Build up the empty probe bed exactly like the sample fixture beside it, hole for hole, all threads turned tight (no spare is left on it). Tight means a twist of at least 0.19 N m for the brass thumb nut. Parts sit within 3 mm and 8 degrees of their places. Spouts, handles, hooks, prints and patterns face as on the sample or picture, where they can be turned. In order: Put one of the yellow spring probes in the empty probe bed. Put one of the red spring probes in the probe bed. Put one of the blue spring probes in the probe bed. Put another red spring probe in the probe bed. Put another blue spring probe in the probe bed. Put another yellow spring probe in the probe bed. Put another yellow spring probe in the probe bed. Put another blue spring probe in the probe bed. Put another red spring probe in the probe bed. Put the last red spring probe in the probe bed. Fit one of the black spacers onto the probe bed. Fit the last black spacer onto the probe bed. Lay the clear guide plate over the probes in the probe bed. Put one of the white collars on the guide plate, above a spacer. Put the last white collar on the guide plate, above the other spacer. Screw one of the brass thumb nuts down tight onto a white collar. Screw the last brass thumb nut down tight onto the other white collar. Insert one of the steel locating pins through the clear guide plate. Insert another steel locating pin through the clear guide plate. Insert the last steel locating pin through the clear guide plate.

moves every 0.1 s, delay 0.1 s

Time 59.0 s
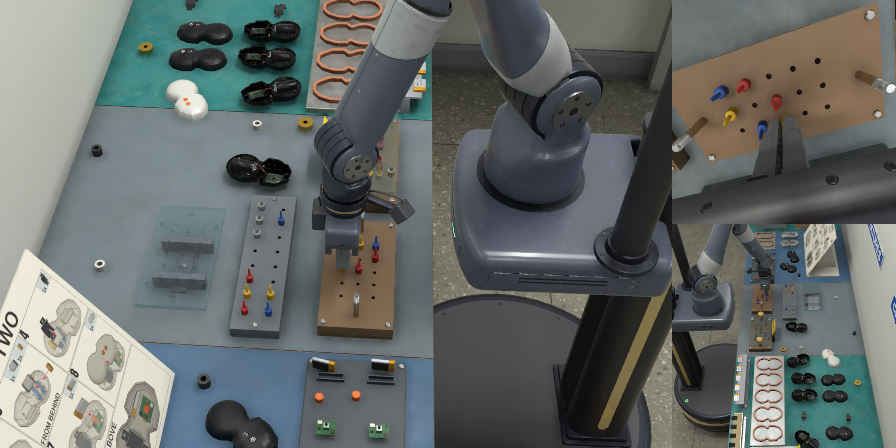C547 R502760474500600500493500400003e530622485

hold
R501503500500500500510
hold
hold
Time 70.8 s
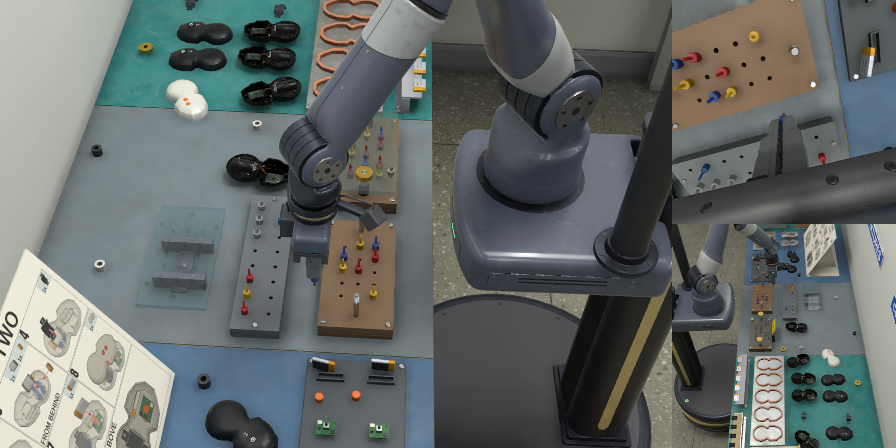C547 R494750462499600500493500400003e535619483

R529504512
R520508508
R511511505
R505511503
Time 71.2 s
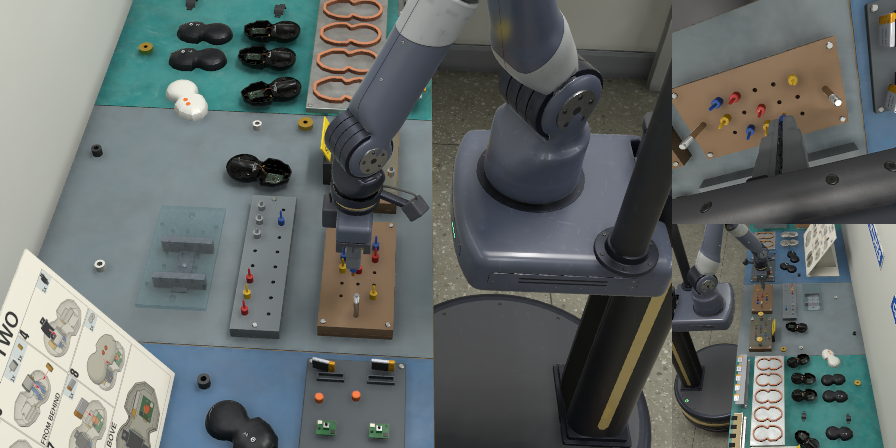C547 R506752467500600500493500400003e540617485

R502508501
hold
hold
R500499501
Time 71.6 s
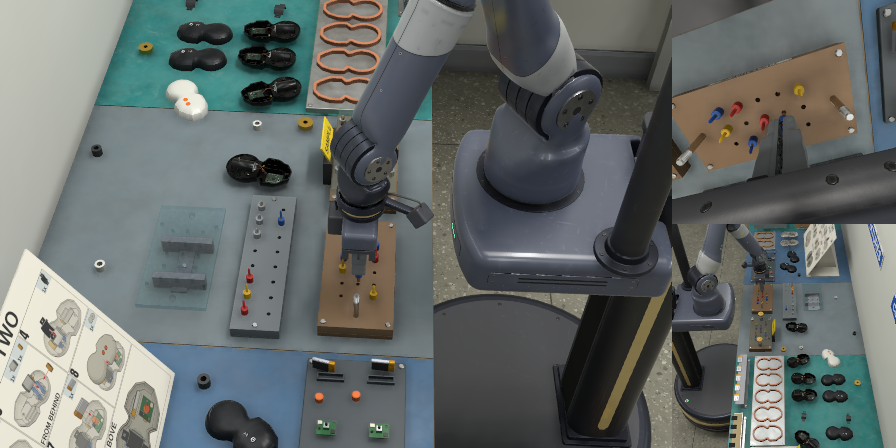C547 R507755468500600500493500400003e537619483

hold
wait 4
R500501501
R501503501
R501505501
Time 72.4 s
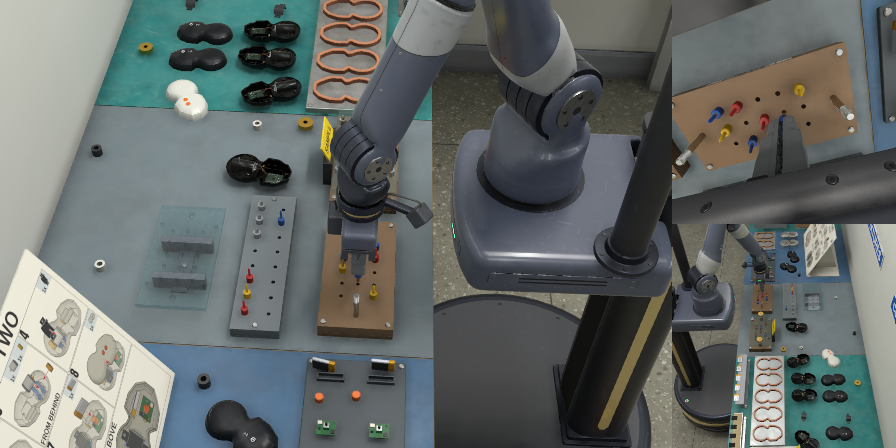C547 R507756468500600500493500400003e537619483

R501506501
R500507500
R500508501
R500509501
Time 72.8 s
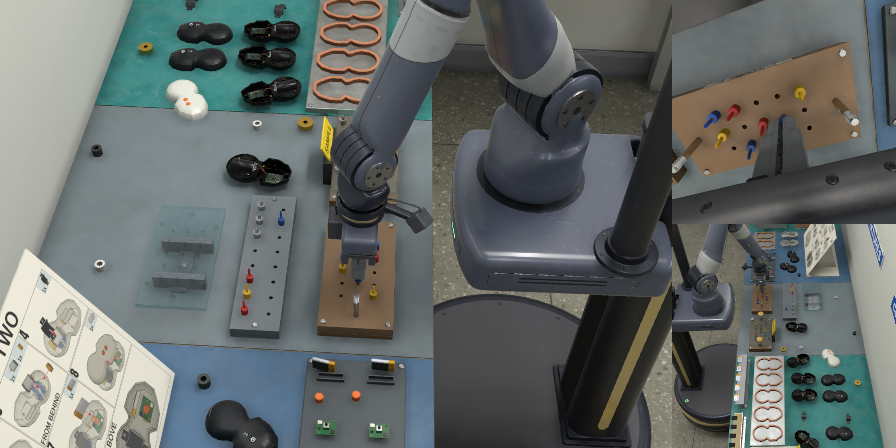C547 R507758468500600500493500400003e535620482

R501510501
hold
R501506501
hold
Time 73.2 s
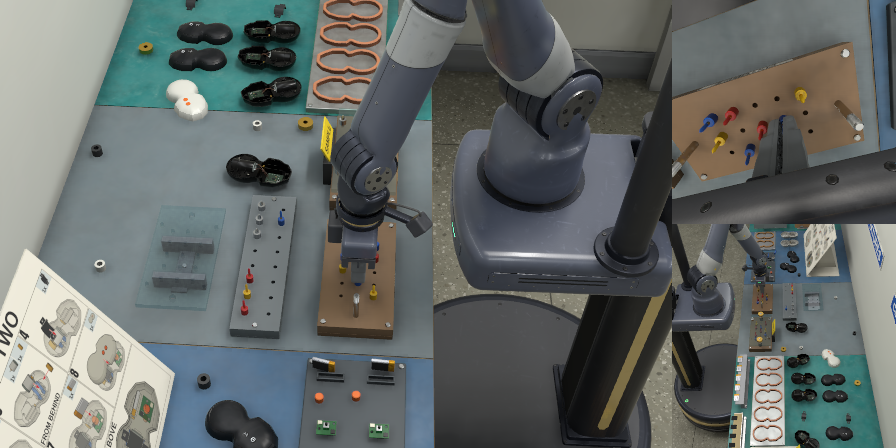C547 R507760468500600500493499400003e533621481

hold
R501503501
R501501501501500500510
hold
R500501501500500500500
hold
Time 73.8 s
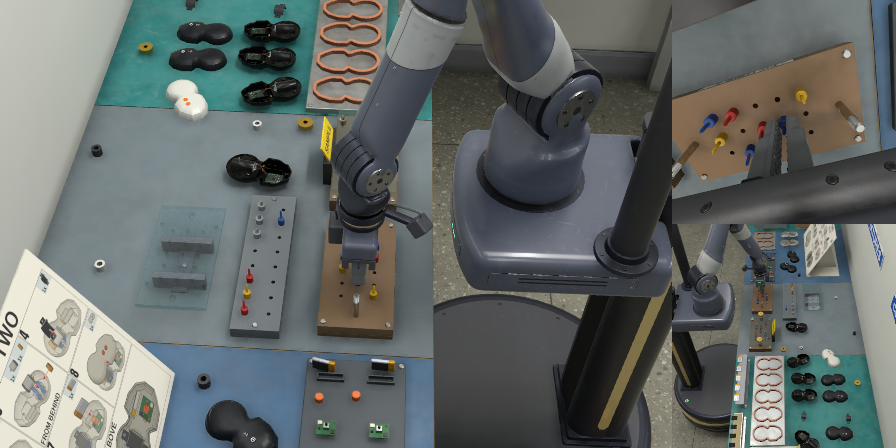C547 R508760468499600500493500400012e533622480

R500498501
R501491500
R499483500
R491478501
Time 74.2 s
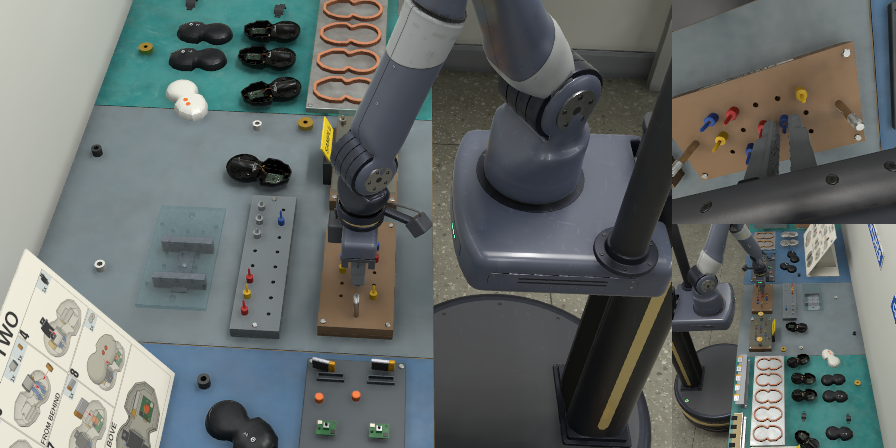C547 R507760468500600500493500400013e534621481

R480478502
R466485503
R456495504
R451500504
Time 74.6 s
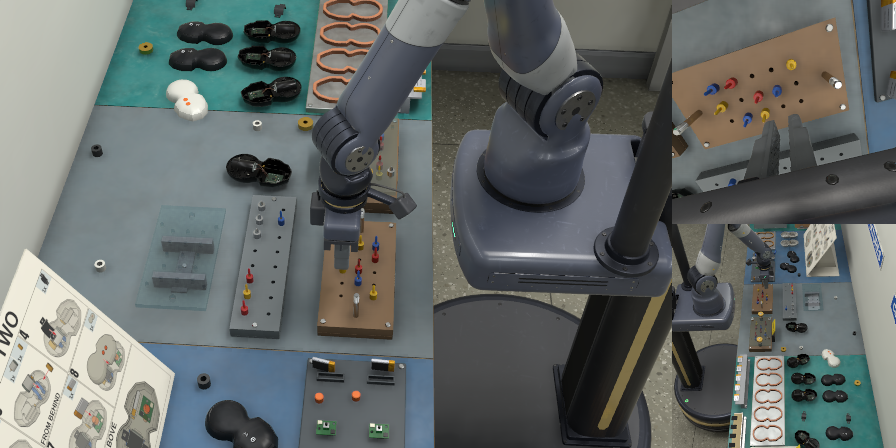C547 R499751468499600500493500400013e537618486

R454500504
R458499504
R463500503
R469502502
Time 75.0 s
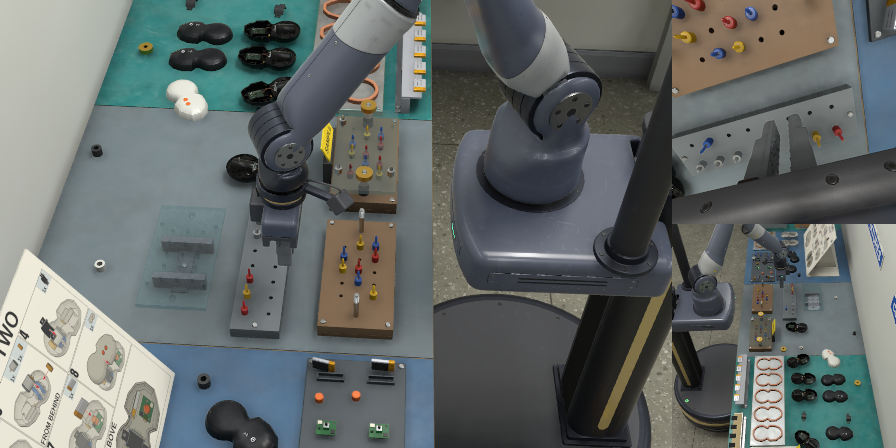C547 R481751469500600500493500400013e527623486

R476504502
R484508502
R491511501
R497509501
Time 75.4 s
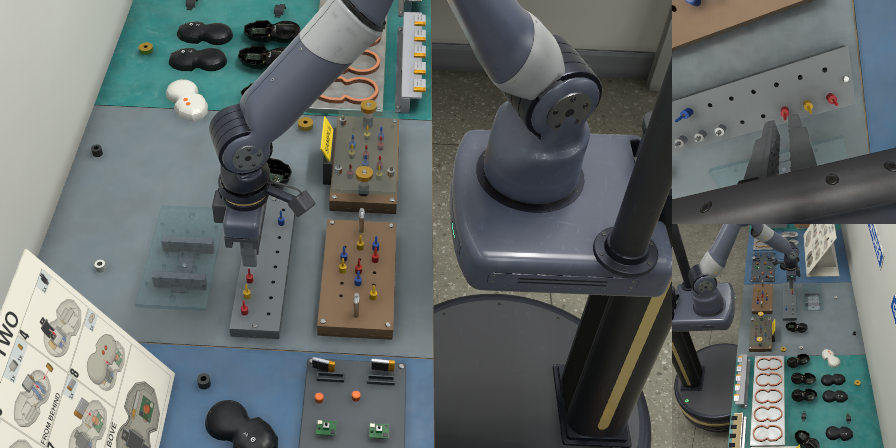C547 R468753470500600500493500400013e519628486

R499506501
hold
hold
hold
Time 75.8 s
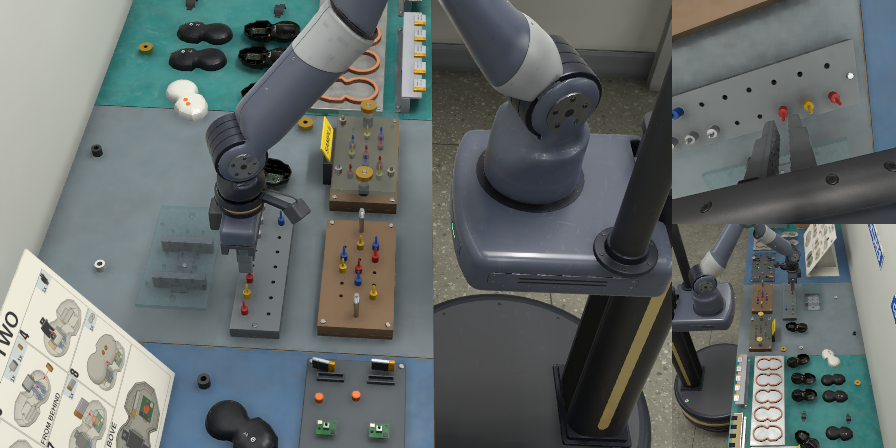C547 R467756471500600500493500400013e517630485

R501503501
R501507501
R502509501
R502510500
R502509500
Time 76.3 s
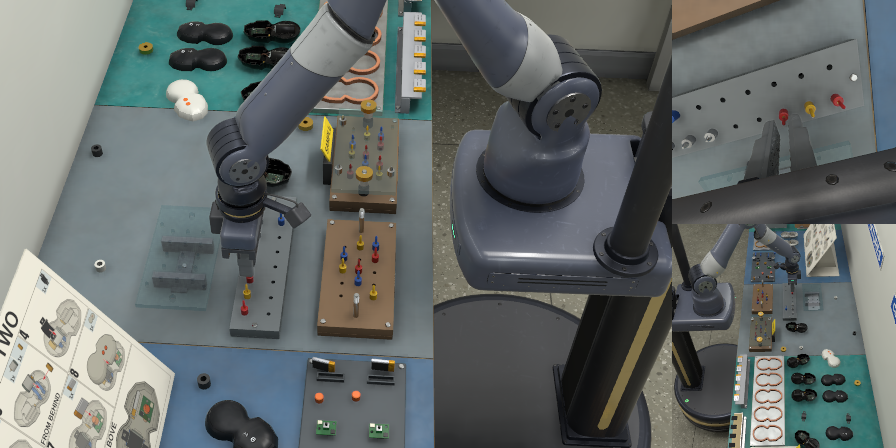C547 R467758471500600500493500400013e516632485

R501507501
hold
hold
R501499500500500500488
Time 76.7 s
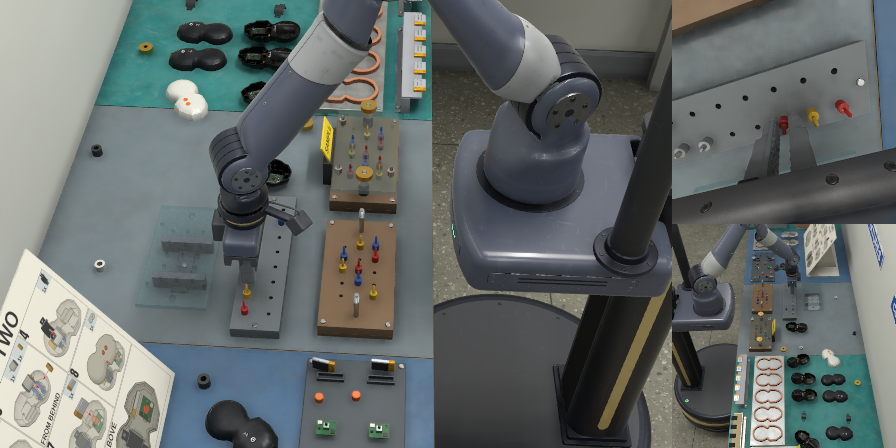C547 R467762471500600500493500400013e514633484

hold
hold
hold
R500499501
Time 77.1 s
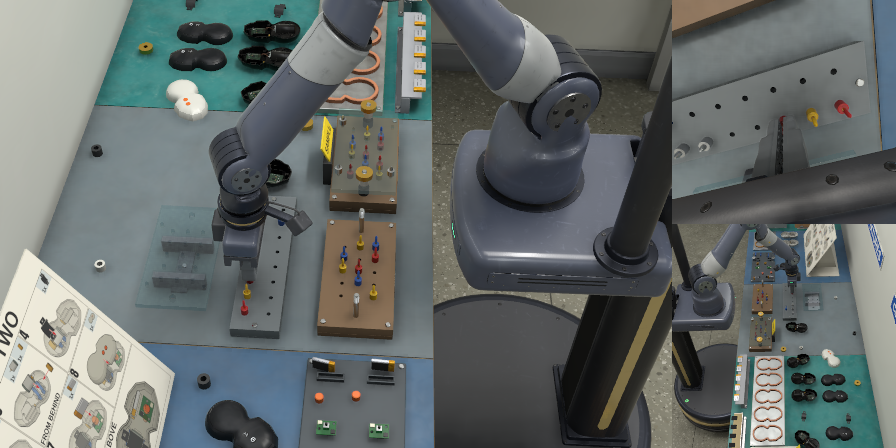C547 R467762470500600500493500400003e514633484

R500495501
R501491501
R501486501
R503482500
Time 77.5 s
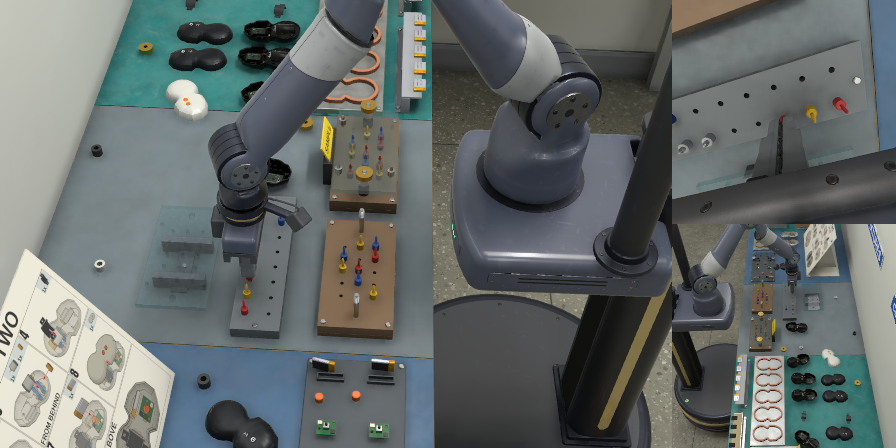C547 R467759471500600500493500400003e515632485

R512477498
R523477495
R537484492
R547495490
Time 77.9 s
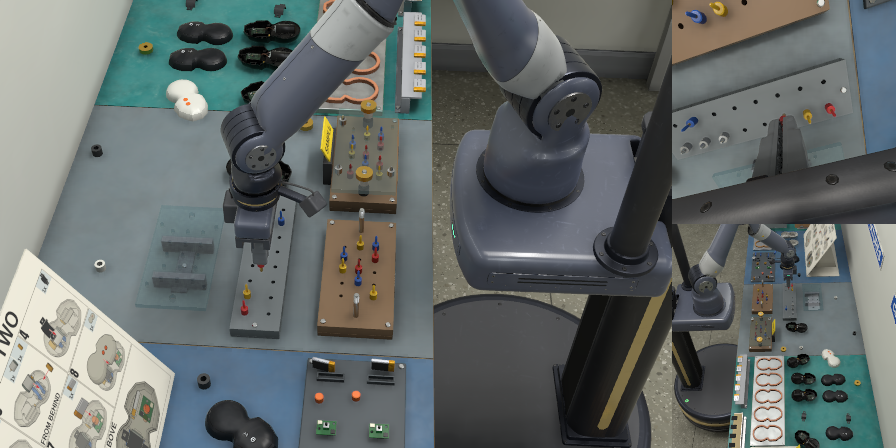C547 R474750469499600500493500400003e523626486

R548499489
R543500490
R537502492
R531504494
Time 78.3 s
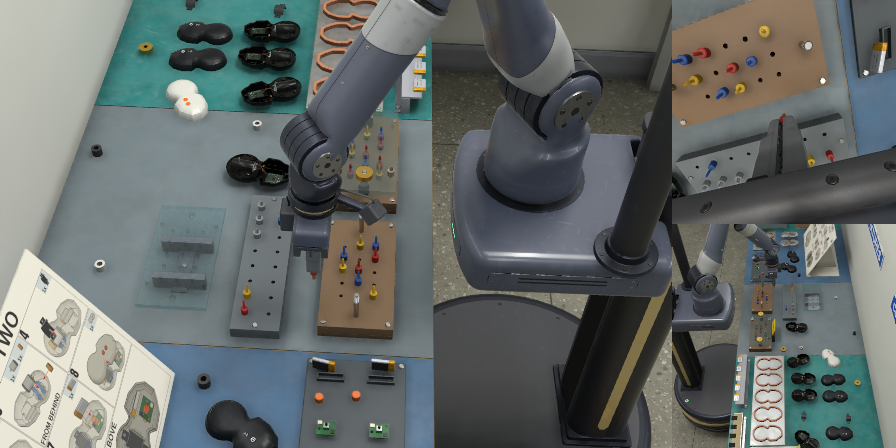C547 R493750464499600500493500400003e534620484

R520508496
R511512498
R505511499
R502507500
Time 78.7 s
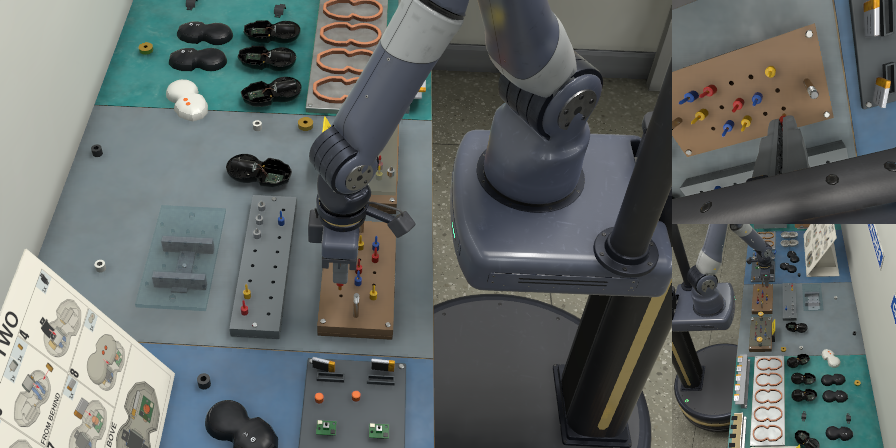C547 R501754462500600500493500400003e536620481

R501503501
hold
hold
R500501501
R500503501
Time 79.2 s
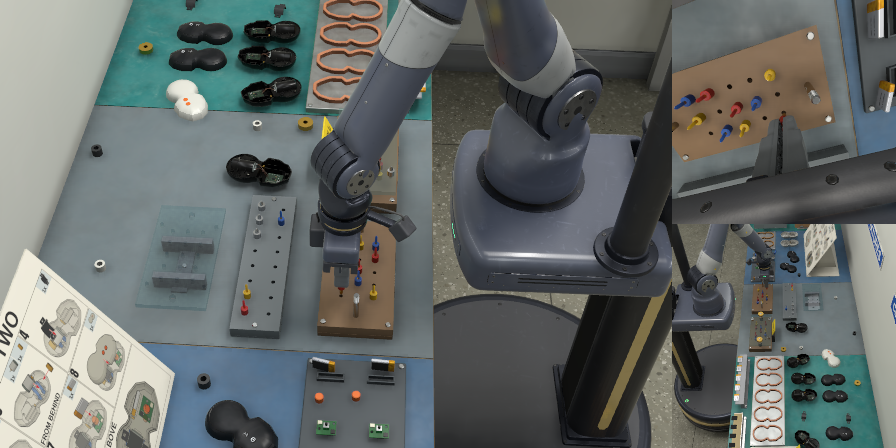C547 R501755462500600500493500400003e534621480

R501504501
R501505501
R500507501
R500508501
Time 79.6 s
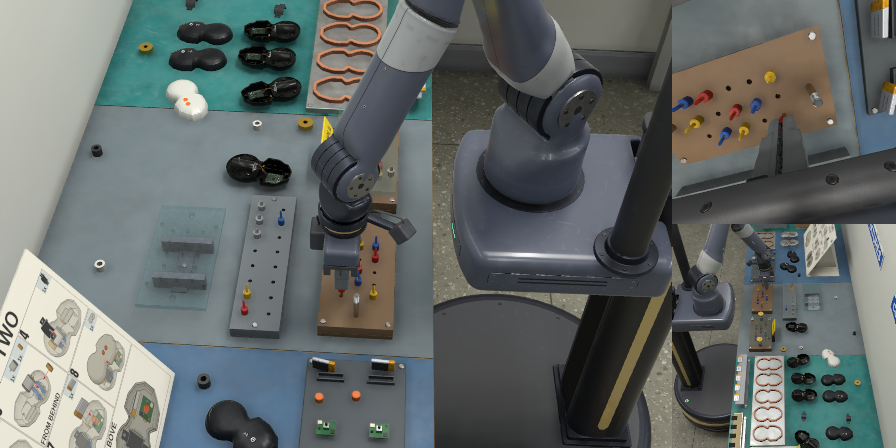C547 R501757462500600500493500400003e533622479

R501509501
R501510501
R501508501
hold
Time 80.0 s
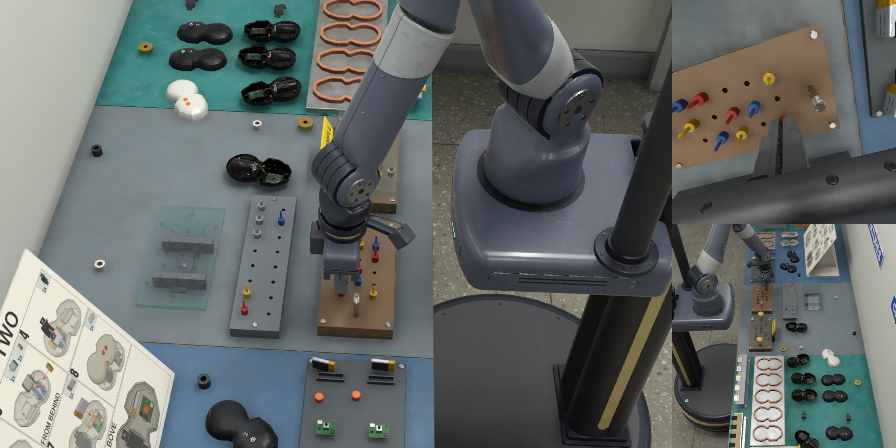C547 R501760462499600500493500400003e531623478

hold
R501506501
R501507501
hold
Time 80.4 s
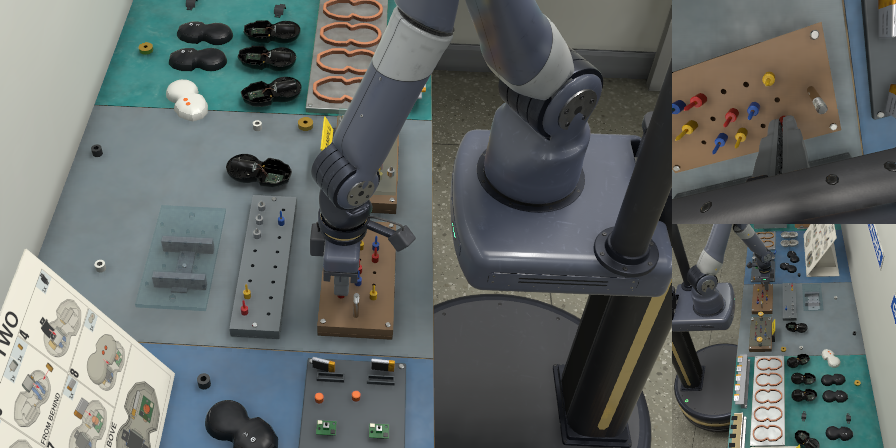C547 R501760462499600500493500400003e530623478

hold
R501503501
R501501501500500500510
hold
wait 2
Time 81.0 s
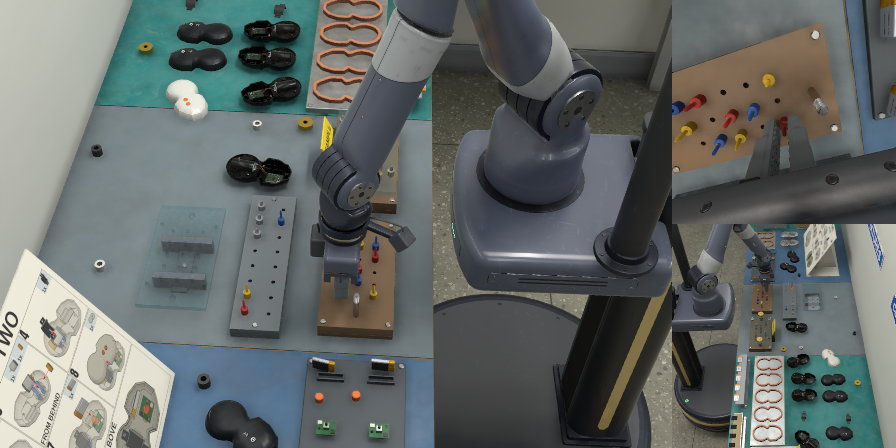C547 R501761462499600500493500400011e530624478

R500498501
R500491501
R498483500
R490477498
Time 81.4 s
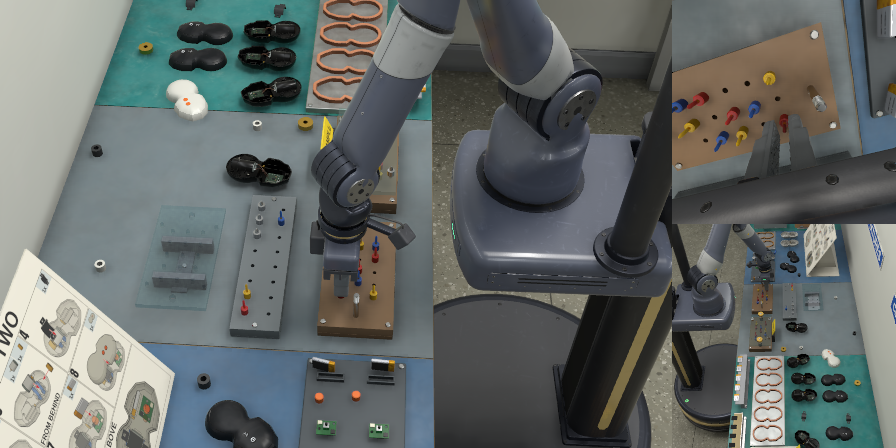C547 R501758462499600500493500400013e531623478

R478476497
R463485494
R452494491
R451500491
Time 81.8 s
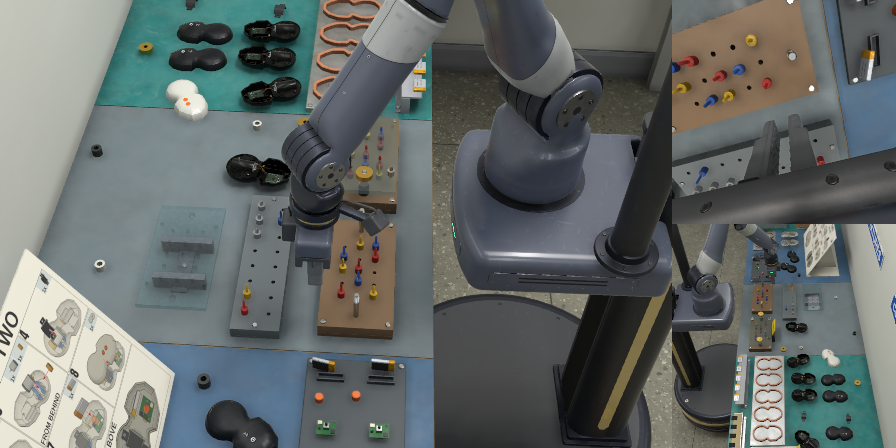C547 R489751460499600500493500400013e533621481

R456500492
R464501494
R470503495
R480508497
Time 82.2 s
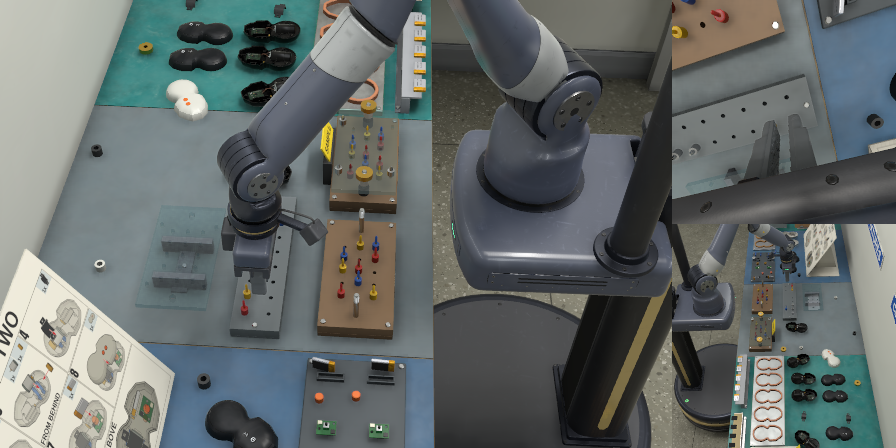C547 R471751457500600500493500400013e523628479

R489511498
R495510500
R499507501
R500503501
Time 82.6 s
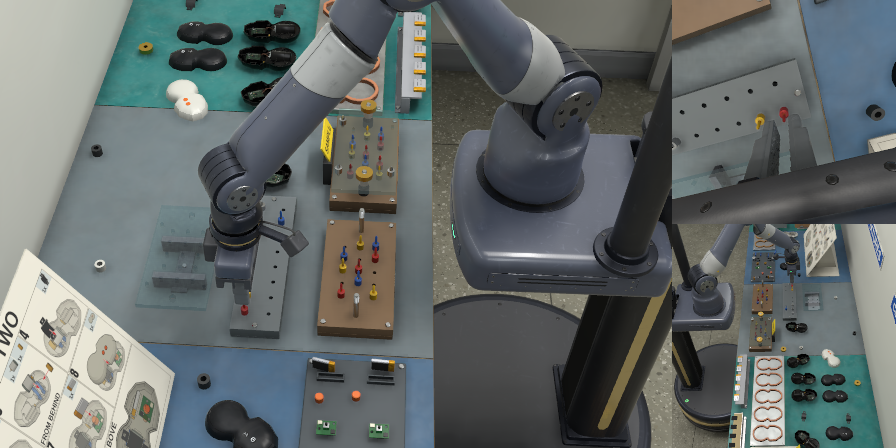C547 R466755456500600500493500400013e518632478

hold
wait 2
R501505501
R501510501
R501512501
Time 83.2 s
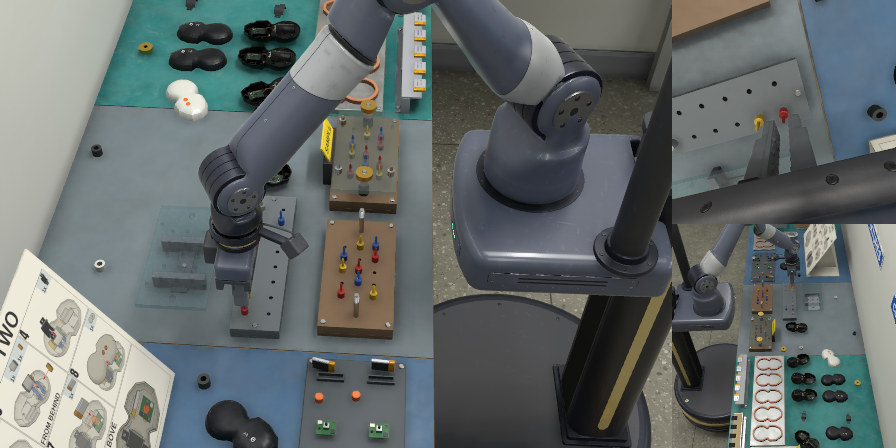C547 R466757456499600500493500400013e517633477

R500510500
R501506500
R501501501
hold
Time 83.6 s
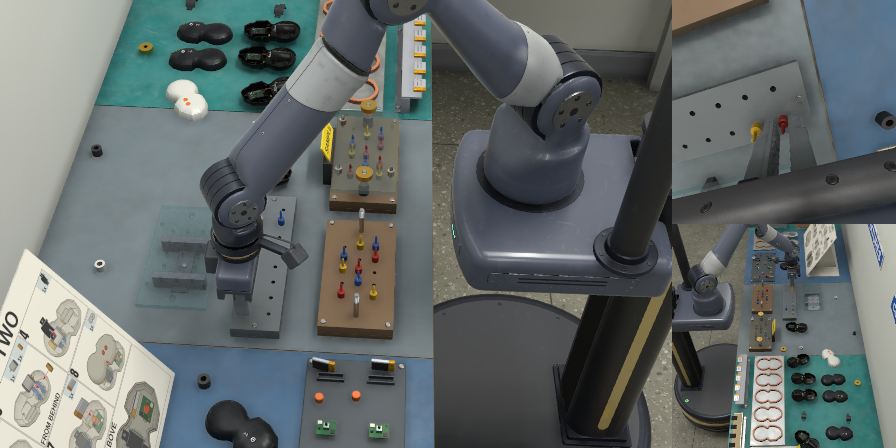C547 R466761456499600500493500400013e514636476

R500499501500500500487
hold
hold
hold
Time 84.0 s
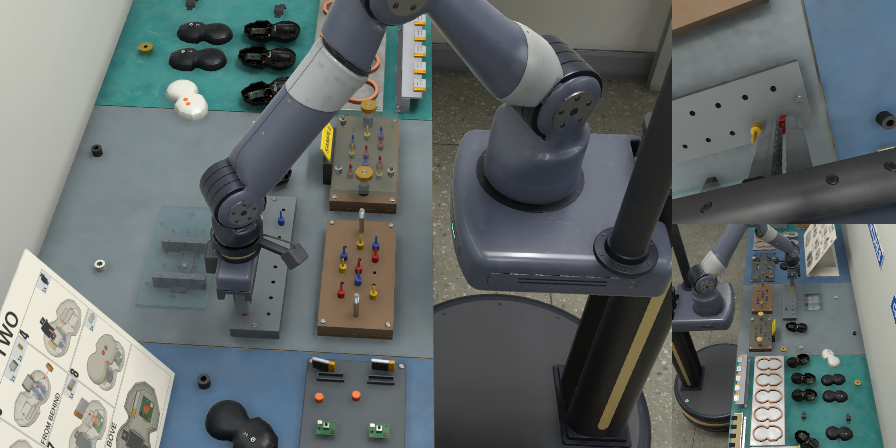C547 R466761456499600500493500400004e514636476

R501499501
R501495501
R501491501
R501486501
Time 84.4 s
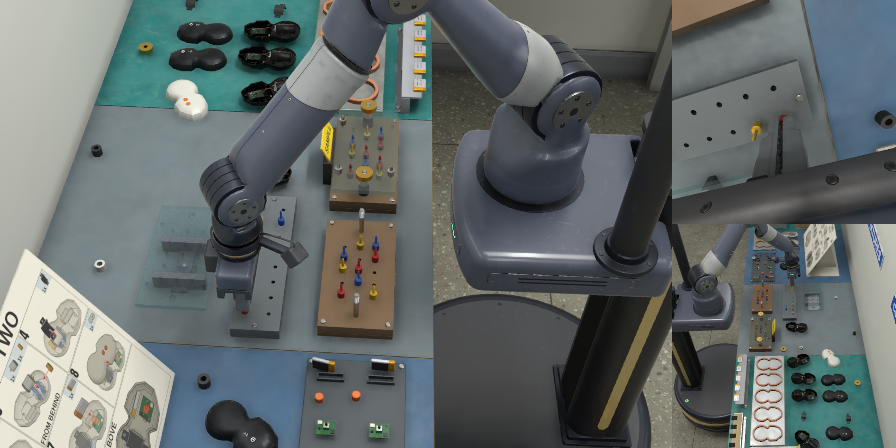C547 R466760456499600500493500400003e515636476

R502480501
R506472502
R513467504
R528473508
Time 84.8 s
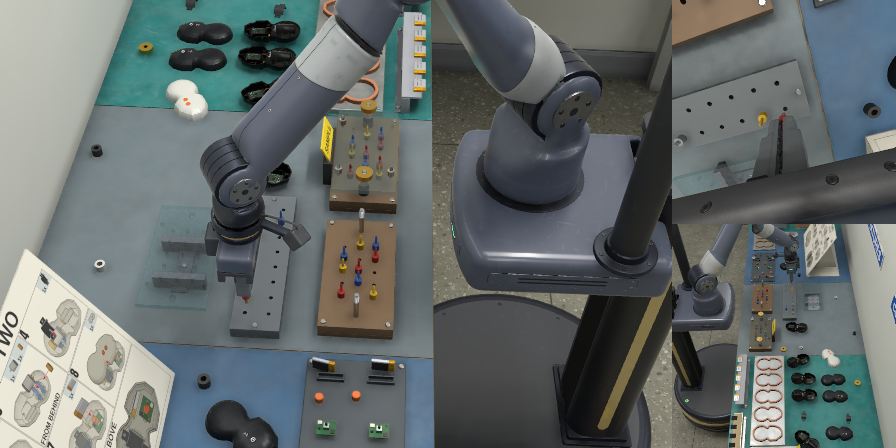C547 R467751456499600500493500400003e520631478

R542483511
R550492513
R552498513
R550500513
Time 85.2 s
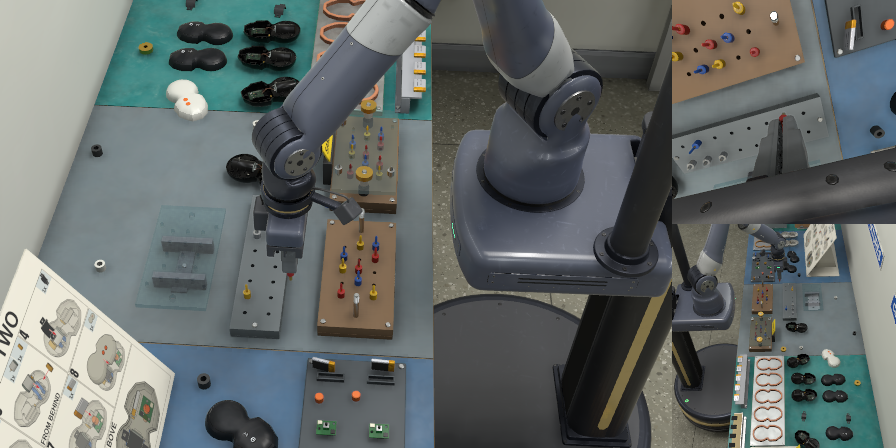C547 R486744460499600500493500400003e533621483

R548500513
R543502512
R538506511
R529512508
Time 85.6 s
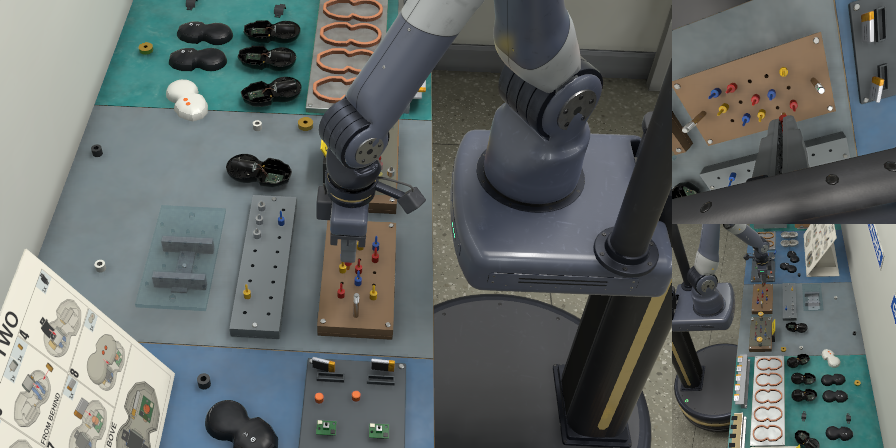C547 R505745465499600500493500400003e544615487

R520518506
R511519503
R505516502
R502511501
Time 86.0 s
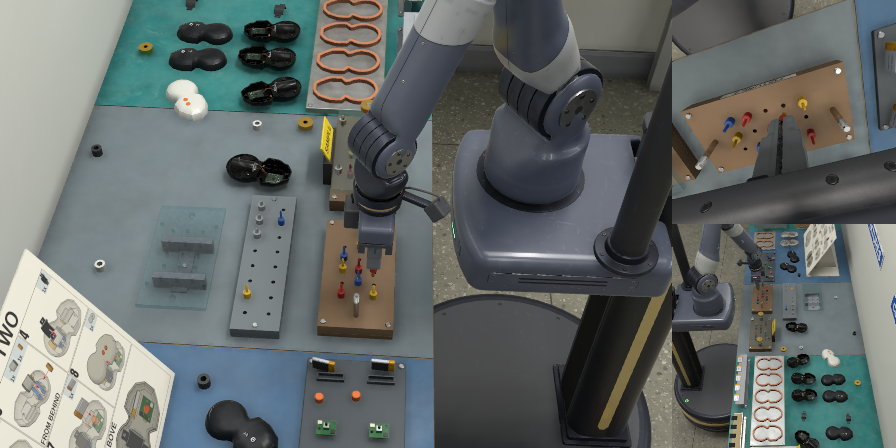C547 R513752467499600500493500400002e543616485

R501506501499500500500
R501503501
hold
hold
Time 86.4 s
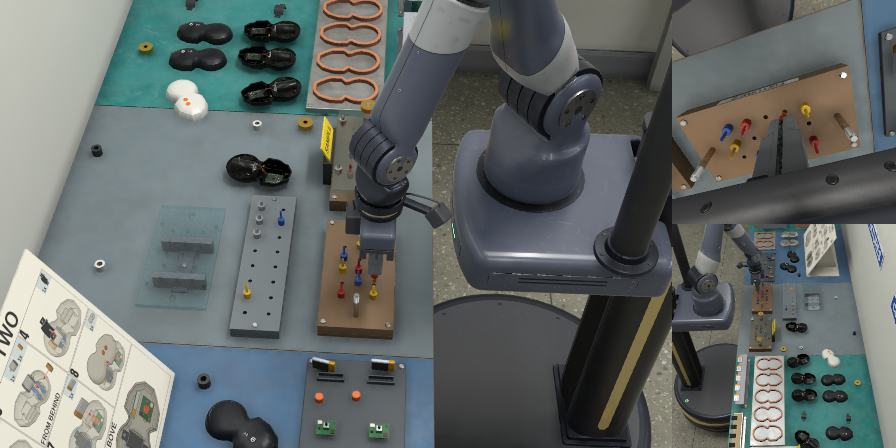C547 R513755467500600500493500400002e540617483

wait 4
R500501500
R499503500
R500505500
R500506501
R500508501
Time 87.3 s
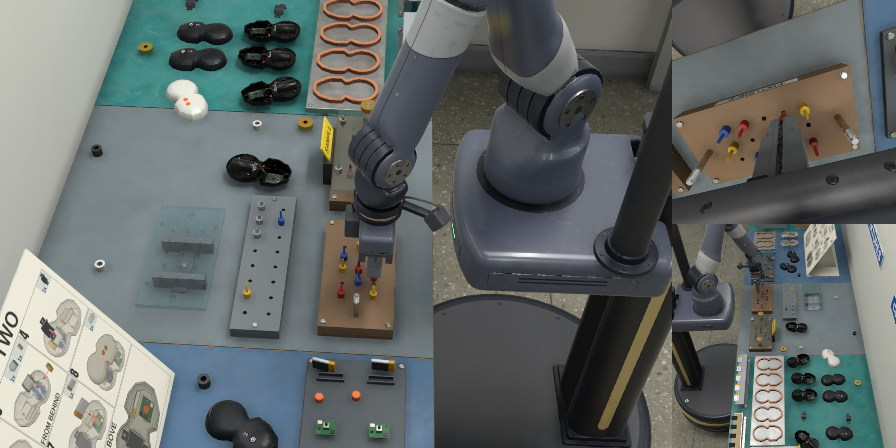C547 R513757467500600500493500400002e539618482

R500509501
R500510500
R500511500
hold
